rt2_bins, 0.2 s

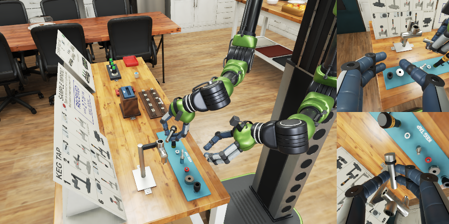R 547 88 155, 30 -16 -94, -74 59 -33, 9, tips 0 -14 145, 12 12 147, -12 12 146. L 472 250 199, 82 -23 -53, -27 -96 0, 23, tips 0 21 146, 12 -20 146, -12 -20 146. Base. Camera 738 747 735, -22 -79 -57, -96 28 -1

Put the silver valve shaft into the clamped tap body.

0 131 124 130 119 115 147 255 128 128 128 128 128 128 128 128 128 128 128 128 128 128 128 207 128 128 128 128 128 128 128 128 128 128 128 128
